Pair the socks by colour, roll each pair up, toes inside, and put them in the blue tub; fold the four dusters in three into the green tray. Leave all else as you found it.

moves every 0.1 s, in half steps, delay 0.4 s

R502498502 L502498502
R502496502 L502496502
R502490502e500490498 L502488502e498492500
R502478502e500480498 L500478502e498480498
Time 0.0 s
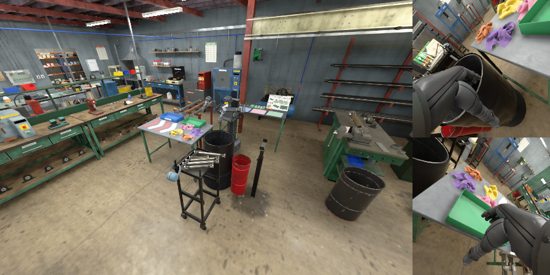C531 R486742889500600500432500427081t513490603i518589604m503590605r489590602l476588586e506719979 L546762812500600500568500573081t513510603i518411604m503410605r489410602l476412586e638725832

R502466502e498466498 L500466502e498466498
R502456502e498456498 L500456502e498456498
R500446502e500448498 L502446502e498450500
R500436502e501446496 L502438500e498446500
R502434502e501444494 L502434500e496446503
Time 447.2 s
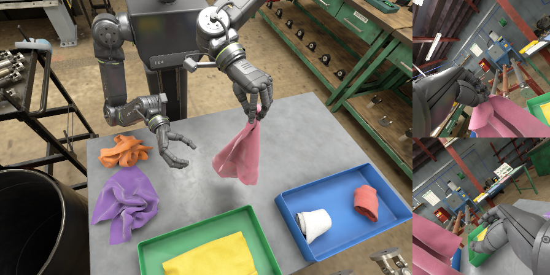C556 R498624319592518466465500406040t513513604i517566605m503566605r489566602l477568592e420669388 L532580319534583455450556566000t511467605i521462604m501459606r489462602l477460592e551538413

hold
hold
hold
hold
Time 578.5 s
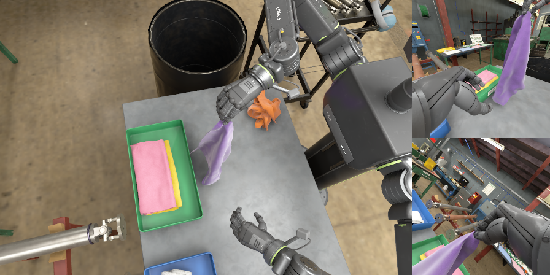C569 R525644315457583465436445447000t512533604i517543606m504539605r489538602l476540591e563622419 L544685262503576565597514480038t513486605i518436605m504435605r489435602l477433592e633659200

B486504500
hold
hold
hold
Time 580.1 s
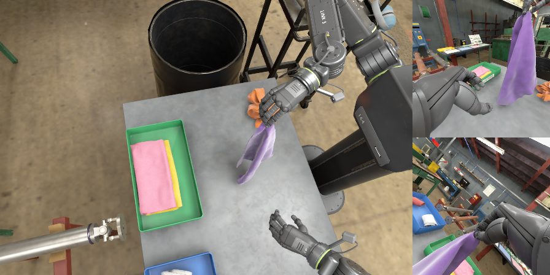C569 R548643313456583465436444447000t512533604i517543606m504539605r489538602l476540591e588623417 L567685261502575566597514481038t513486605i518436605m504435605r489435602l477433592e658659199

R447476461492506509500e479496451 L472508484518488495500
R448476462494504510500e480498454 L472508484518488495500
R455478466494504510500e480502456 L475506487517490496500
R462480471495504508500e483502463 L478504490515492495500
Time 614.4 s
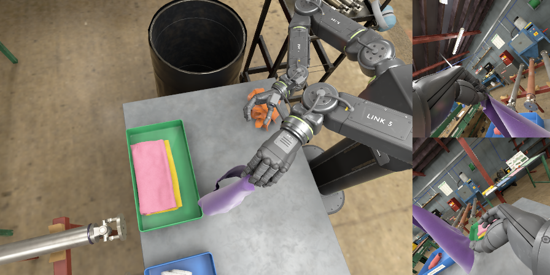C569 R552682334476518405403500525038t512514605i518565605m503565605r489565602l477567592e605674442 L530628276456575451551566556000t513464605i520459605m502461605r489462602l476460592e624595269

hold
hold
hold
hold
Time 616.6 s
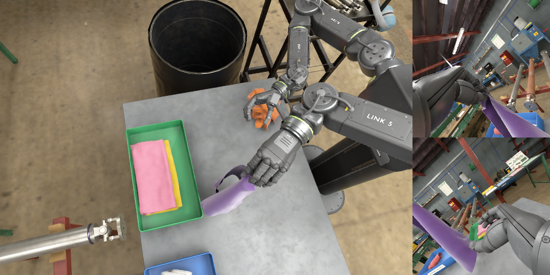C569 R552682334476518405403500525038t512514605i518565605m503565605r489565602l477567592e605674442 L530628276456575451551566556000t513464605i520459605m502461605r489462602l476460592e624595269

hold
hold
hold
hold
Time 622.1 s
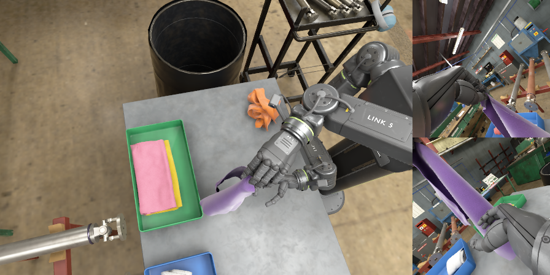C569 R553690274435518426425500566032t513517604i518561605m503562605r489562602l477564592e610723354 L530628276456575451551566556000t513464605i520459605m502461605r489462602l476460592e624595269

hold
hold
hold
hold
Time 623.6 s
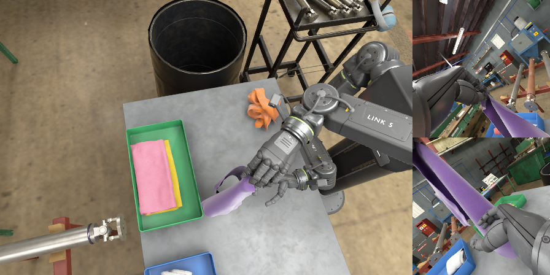C569 R553690274435518426425500566032t513517604i518561605m503562605r489562602l477564592e610723354 L530628276456575451551566556000t513464605i520459605m502461605r489462602l476460592e624595269

R475488487498500499500e470478490
R470490495e467478500
R468490501e465478506
R469490508e465480511
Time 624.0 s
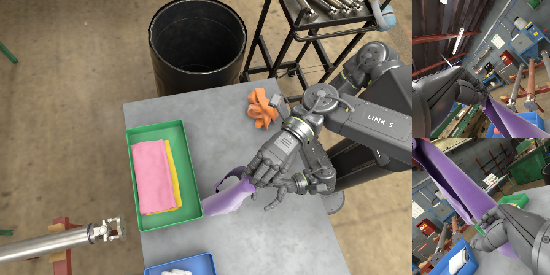C569 R551689270435518426425499566032t513517604i518561605m503562605r489562602l477564592e609721350 L530628276456575451551566556000t513464605i520459605m502461605r489462602l476460592e624595269

R472492510e468484513
R482494510e479488510
hold
R499498502
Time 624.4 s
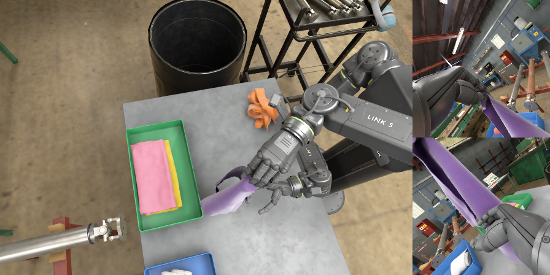C569 R546688268435517426425500566032t513517604i518561605m503562605r489562602l477564592e603717350 L530628276456575452551566556000t513464605i520459605m502461605r489462602l476460592e625595269

hold
hold
hold
hold
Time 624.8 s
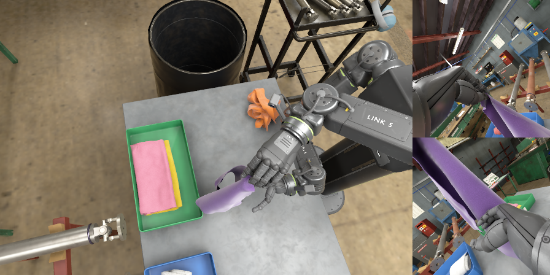C569 R542687270435517426425500566032t513517604i518561605m503562605r489562602l477564592e599715351 L530628276456575452551566556000t513464605i520459605m502461605r489462602l476460592e625595269

R502498504
hold
R502500504
hold
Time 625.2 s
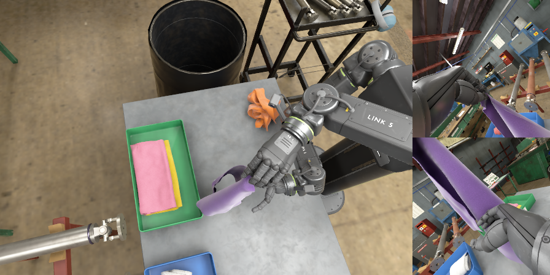C569 R542687269435517426425500566032t513517604i518561605m503562605r489562602l477564592e599715351 L530628276456575451551566556000t513464605i520459605m502461605r489462602l476460592e624595269

hold
hold
hold
hold
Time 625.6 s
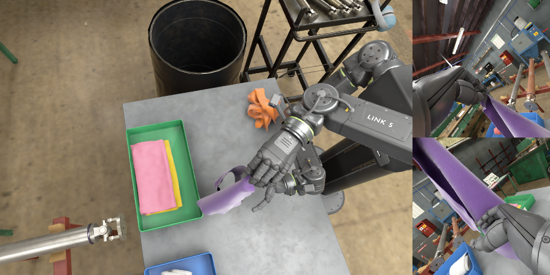C569 R542687270435518426425500566032t513517604i518561605m503562605r489562602l477564592e599715352 L530628276456575451551566556000t513464605i520459605m502461605r489462602l476460592e624595269

hold
hold
hold
hold
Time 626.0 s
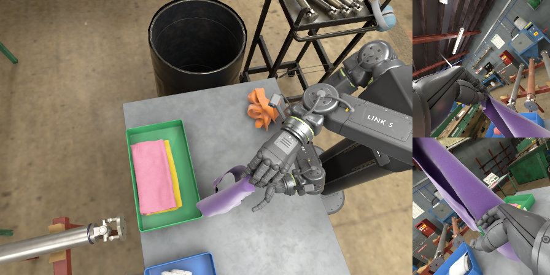C569 R542687270435517426425500566032t513517604i518561605m503562605r489562602l477564592e599715352 L530628276456575451551566556000t513464605i520459605m502461605r489462602l476460592e624595269

hold
hold
hold
hold
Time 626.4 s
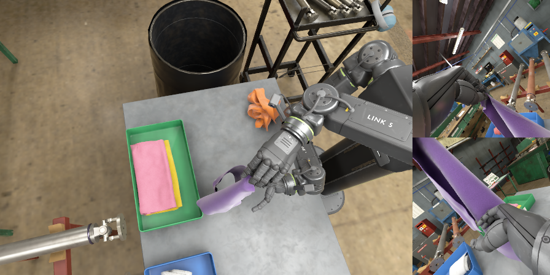C569 R542687270435518426425500566032t513517604i518561605m503562605r489562602l477564592e599715352 L530628276456575451551566556000t513464605i520459605m502461605r489462602l476460592e624595269

hold
hold
hold
hold
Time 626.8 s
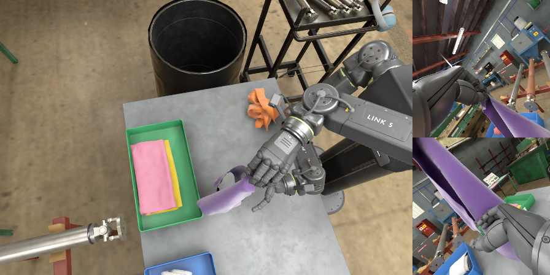C569 R542687270435518426425500566032t513517604i518561605m503562605r489562602l477564592e599715352 L530628276456575451551566556000t513464605i520459605m502461605r489462602l476460592e624595269

hold
hold
R493498503
R485498505e481490507
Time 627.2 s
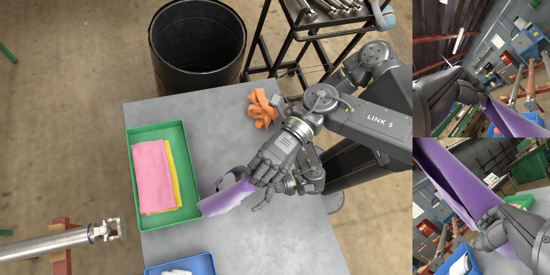C569 R542687270435517426425500566032t513517604i518561605m503562605r489562602l477564592e599715352 L530628276456575451551566556000t513464605i520459605m502461605r489462602l476460592e624595269

R479500503e475484510
R476500501501500503500e470480509
R473500497e473478504
R473498494e475476503
R477498492e477476499
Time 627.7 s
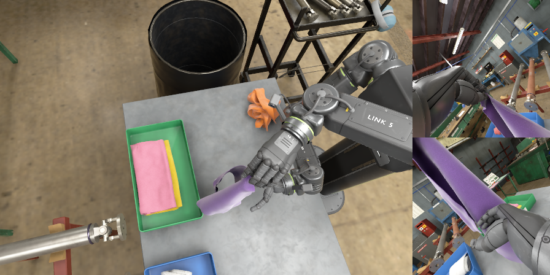C569 R540687270435517426425500566032t513517604i518561605m503562605r489562602l477564592e599714352 L530628276456575451551566556000t513464605i520459605m502461605r489462602l476460592e624595269

R481496493e478478498
R489498495e485484497
hold
R500498500
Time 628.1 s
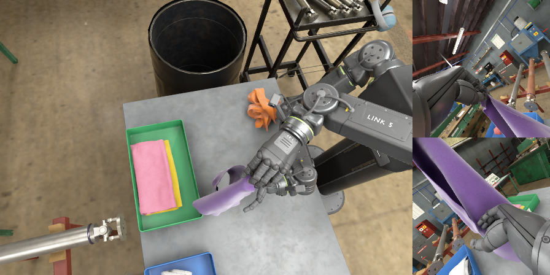C569 R535687269435517426425499566032t513517604i518561605m503562605r489562602l477564592e594711353 L530628276456575451551566556000t513464605i520459605m502461605r489462602l476460592e625595269

hold
hold
hold
hold
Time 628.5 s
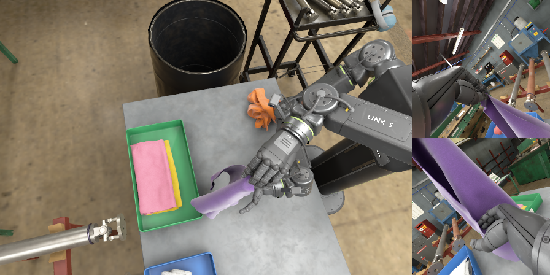C569 R533687268435517426425499566032t513517604i518561605m503562605r489562602l477564592e591708353 L530628276456575451551566556000t513464605i520459605m502461605r489462602l476460592e625595269

hold
hold
hold
hold
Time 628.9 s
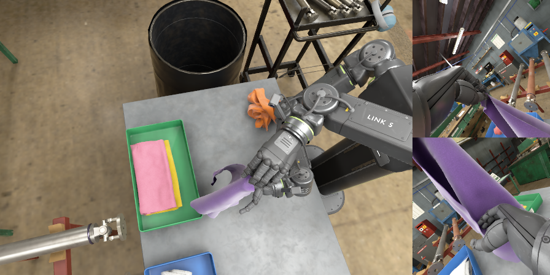C569 R533687268435517426425499566032t513517604i518561605m503562605r489562602l477564592e591708353 L530628276456575451551566556000t513464605i520459605m502461605r489462602l476460592e625595269

hold
hold
hold
hold
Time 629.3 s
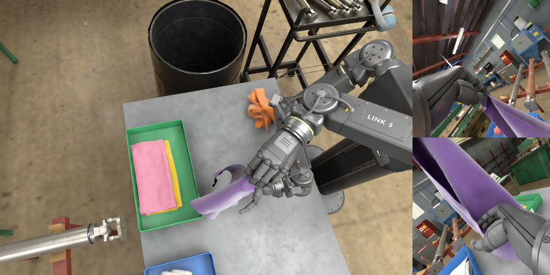C569 R533687268435517426425499566032t513517604i518561605m503562605r489562602l477564592e591708353 L530628276456575451551566556000t513464605i520459605m502461605r489462602l476460592e625595269

hold
hold
hold
hold
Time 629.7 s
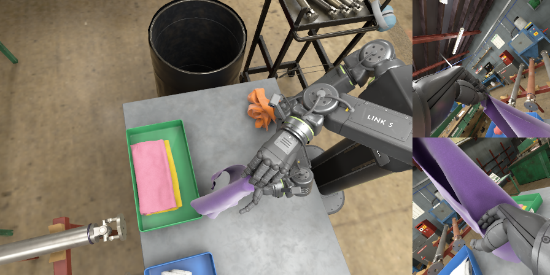C569 R533687268435517426425499566032t513517604i518561605m503562605r489562602l477564592e591708353 L530628276456575451551566556000t513464605i520459605m502461605r489462602l476460592e625595269

hold
hold
hold
hold
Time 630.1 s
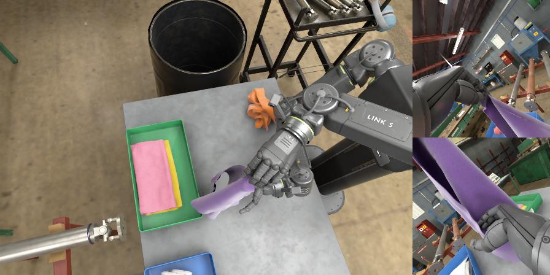C569 R533687268435517426425499566032t513517604i518561605m503562605r489562602l477564592e591708353 L530628276456575451551566556000t513464605i520459605m502461605r489462602l476460592e625595269

R499496497t500502500i500498500m500497500r500497500l500497500
R496494495t500505500i500496500m500495500r500495500l500494500e488486497
R494492494i500496500r500495500e482480498
R493494496t500504500i500496500m500495500r500495500l500495500e480478501
R497494498t500504500i500496500m500495500r500495500l500495500e486484500
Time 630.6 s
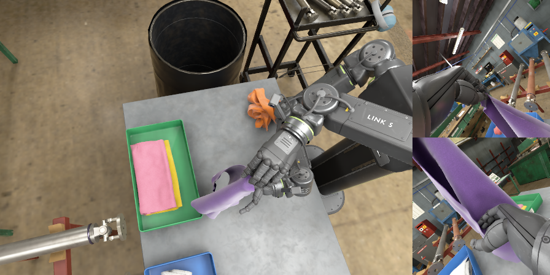C569 R533687268435517426425499566032t513517604i518561605m503562605r489562602l477564592e591708353 L530628276456575451551566556000t513464605i520459605m502461605r489462602l476460592e625595269

Ri500496500m500495500r500495500l500495500
Rt500504500i500496500m500495500r500495500l500495500
Rt500504500i500496500m500495500r500495500l500495500
Rt500504500i500496500m500495500r500495500l500495500
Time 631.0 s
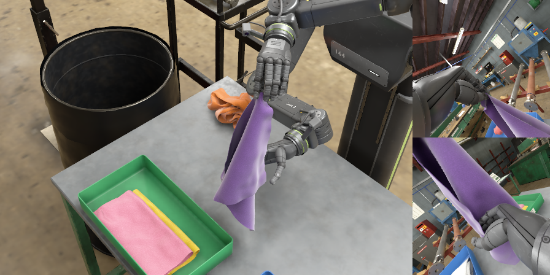C546 R531732437477517404403499524022t513522604i518557605m503557605r489557602l477558592e542751539 L526674443483575437519566573000t513464605i520459605m502461605r489462602l476460592e612641481

Rt500504500i500496500m500495500r500494500l500495500
Rt500504500i500496500m500495500r500494500l501495500
Rt500504500i500495500m500495500r500494500l501495500
Rt500504500i500495500m500495500r500494500l500495500
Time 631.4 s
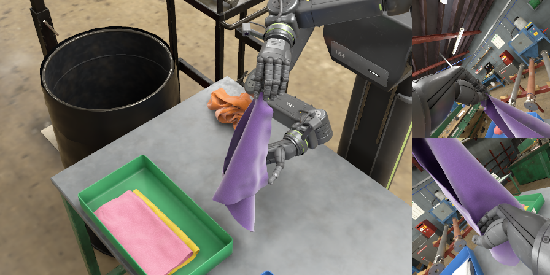C546 R531732436477517404403499524012t513526604i518552605m503550605r489550602l476551592e541750539 L526674443483575437519566573000t513464605i520459605m502461605r489462602l476460592e612641481

Rt500504500i500495500m500495500r500495500l500495500
Rt500505500i500495500m500495500
Rt500506500i500494499
Rt500508499i500494498
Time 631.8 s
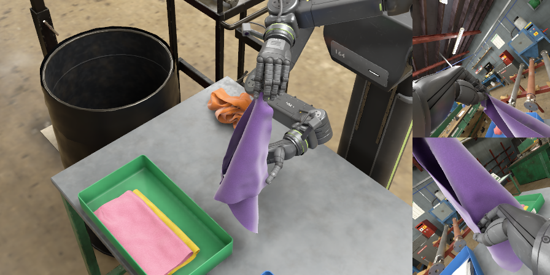C546 R531732436477517404403499524002t513531604i518547605m503544605r489543603l477545592e541750539 L526674443483575437519566573000t513464605i520459605m502461605r489462602l476460592e612641481

Rt500510497i499495498m500496498
Rt501516495i499492497m501494497
Rt502522491i498488495m501492495
hold
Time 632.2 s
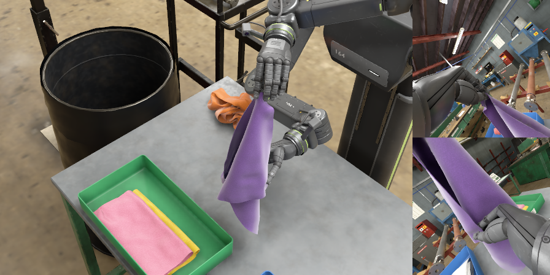C546 R531732436477517404403499524000t513531606i518543606m503541607r489538603l477540592e541750539 L526674443483575437519566573000t513464605i520459605m502461605r489462602l476460592e612641481

Rm501493496
hold
hold
hold
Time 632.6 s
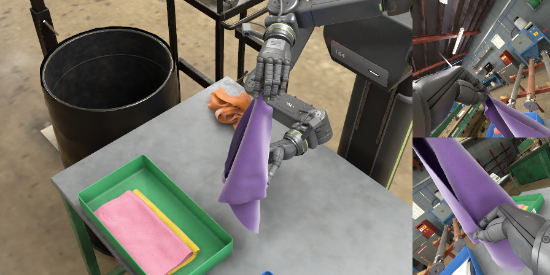C546 R531732436477517404403499524000t512533606i518543606m503540607r489538603l477540592e541750539 L526674443483575437519566573000t513464605i520459605m502461605r489462602l476460592e612641481

hold
hold
hold
hold
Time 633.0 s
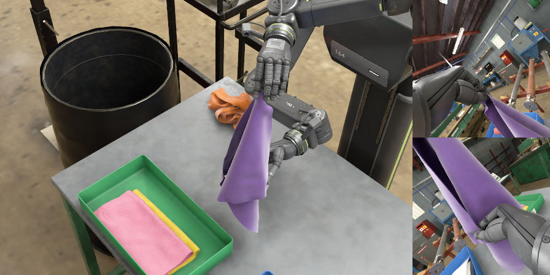C546 R531732436477517404403499524000t512533606i517543606m503540606r489538603l477540592e541750539 L526674443483575437519566573000t513464605i520459605m502461605r489462602l476460592e612641481

hold
hold
hold
hold
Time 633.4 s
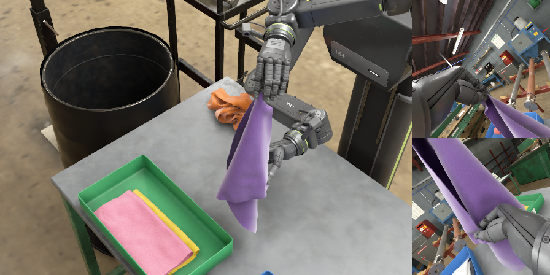C546 R531732436477517404403499524000t512533606i517543606m503540606r489538603l477540592e541750539 L526674443483575437519566573000t513464605i520459605m502461605r489462602l476460592e612641481

hold
hold
hold
hold
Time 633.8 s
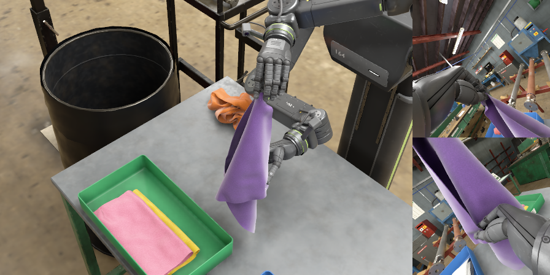C546 R531732436477517404403499524000t512533606i517543606m503540606r489538603l477540592e541750539 L526674443483575437519566573000t513464605i520459605m502461605r489462602l476460592e612641481

hold
hold
hold
hold
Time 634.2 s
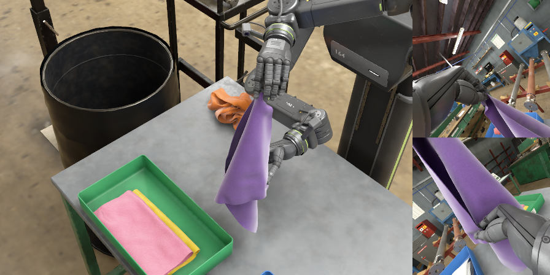C546 R531732436477517404403499524000t512533606i517543606m503540606r489538603l477540592e541750539 L526674443483575437519566573000t513464605i520459605m502461605r489462602l476460592e612641481

hold
hold
hold
hold
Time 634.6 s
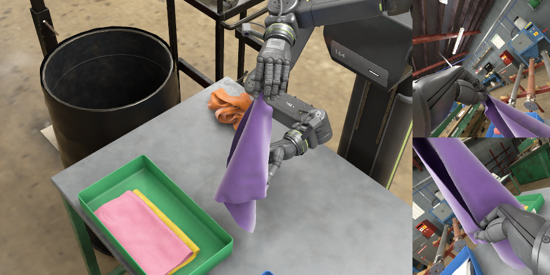C546 R531732436477517404403499524000t512533606i517543606m503540606r489538603l477540592e541750539 L526674443483575437519566573000t513464605i520459605m502461605r489462602l476460592e612641481

hold
hold
hold
hold
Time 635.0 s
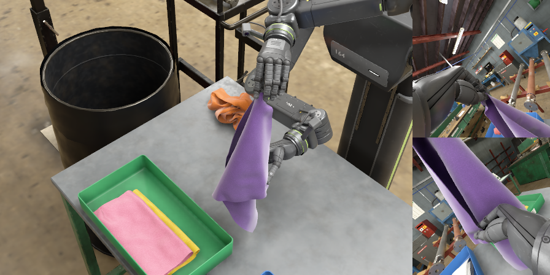C546 R531732436477517404403499524000t512533606i517543606m503540606r489538603l477540592e541750539 L526674443483575437519566573000t513464605i520459605m502461605r489462602l476460592e612641481

hold
hold
hold
hold
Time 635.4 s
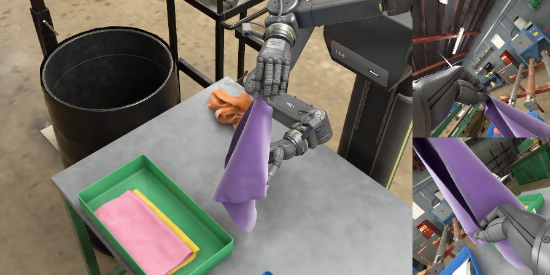C546 R531732436477517404403499524000t512533606i517543606m503540606r489538603l477540592e541750539 L526674443483575437519566573000t513464605i520459605m502461605r489462602l476460592e612641481

hold
hold
hold
hold
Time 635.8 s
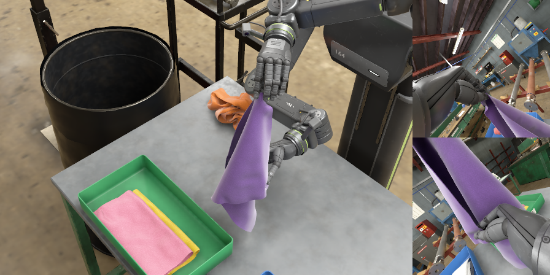C546 R531732436477517404403499524000t512533606i517543606m503540606r489538603l477540592e541750539 L526674443483575437519566573000t513464605i520459605m502461605r489462602l476460592e612641481

hold
hold
hold
hold
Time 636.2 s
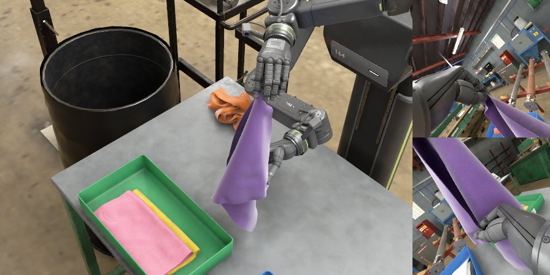C546 R531732436477517404403499524000t512533606i517543606m503540606r489538603l477540592e541750539 L526674443483575437519566573000t513464605i520459605m502461605r489462602l476460592e612641481

R504494516506498506500 L502498496500502500500
R505490529510494513500 L501500490500506500500
R505486541514492517500e483514530 L502500483500508500500
R506482543516490521500e485518534 L501502481500510500500
R505480545517490522500e485518534 L503502480500512500500
R502478547518488524500e480512537 L505504476500512500500
R499474547519488526500e478512538 L507504475500512500500
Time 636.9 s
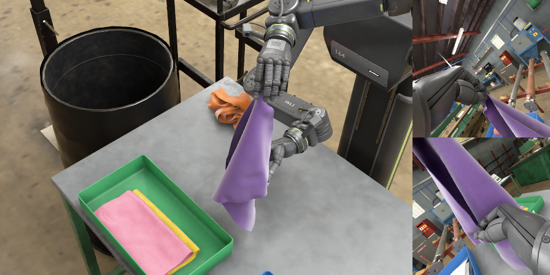C546 R531731439478519404403494522000t512533606i517543606m503540606r489538603l477540592e538751542 L526674442482575437521566573000t513464605i520459605m502461605r489462602l476460592e614641479

R493472545519486526500e478510538 L506506474501512502500e520510463
R486470545520486528500 L508506473501514502500e523514455
R480468541521486529500 L509508472500516500500e525516451
R471464542522486531500e455482542 L513510467500516500500
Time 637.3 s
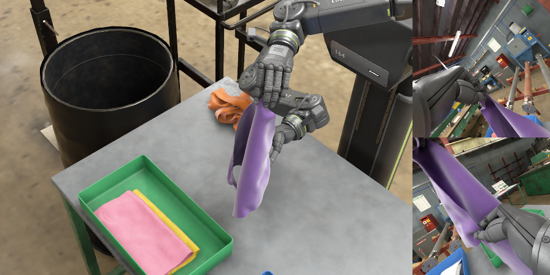C546 R532728446480526405403482515000t512533605i517543606m503540606r489538603l477540592e536754546 L525675439479576438525566571000t513464605i520459605m502461605r489462602l476460592e616641477

R464460541523486533500e458484544 L517516465500516500500
R458454544523484533500 L520520463502516499500e537522447
R455450546523484533500 L522524462502516499500e540532436
R454448545526484534500 L524528461502518499500e541544431
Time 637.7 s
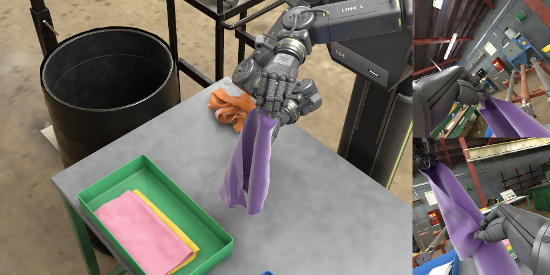C546 R529723454483536408407463502000t511533605i517543606m503540606r489538603l477540592e529753555 L526676433473576441532565569000t513464605i520459605m502461605r489462602l476460592e621643468

R456448541526484534500 L522530462503518501500e541548431
R460446534527484535500 L517534470503518501500e537552435
R465442527527482535500 L514536480503518501500e533554440
R466442517527482535500 L510538490506520503500e531558446
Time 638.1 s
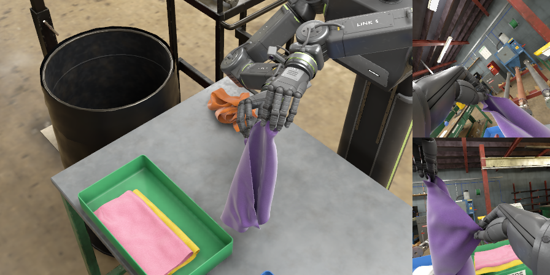C546 R523717461484544412415448490000t511533605i517543606m503540606r489538603l477540592e522749561 L529680427468576443537565566000t512464605i520459605m502461606r489462602l476460592e627646461

R467440507526482534500 L508540498511522503500e533560449
R467440498526484534500 L507544501515524506500
R467438494526484534500 L510548501516524505500
R468438493526484534500 L510550501517524506500
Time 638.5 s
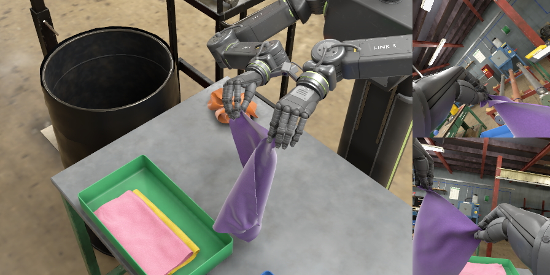C546 R516708467482554418429435472000t511533605i517543606m503540606r489538603l477540592e512737570 L532686422463577448544564563000t512464604i520460605m502461606r489462602l476460592e634654450

R473440492526484534500 L511552503516524505500
R481444495525486532500 L510552506516524505500
R488448495523490528500 L511548507517524506500
R497454495517500518500 L509546508521522509500e529536481
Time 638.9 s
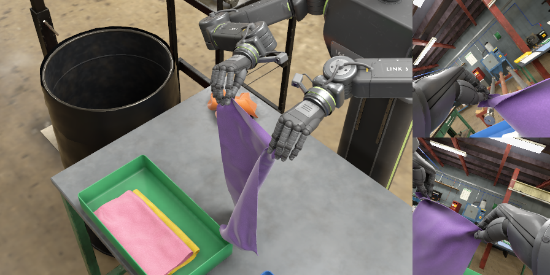C546 R509699467477563426447428455000t511533605i517543606m503540606r489538603l477540592e506724573 L532693422455579460551560561000t512464604i520460605m502461606r489462602l476460592e640664442

R505460493511512507500e501444474 L509544511527522510500
R513462490506520499500 L506542515529522511500
R516464488505524497500 L505542520531520510500
R522466485505524497500e515452450 L500540525529520511500
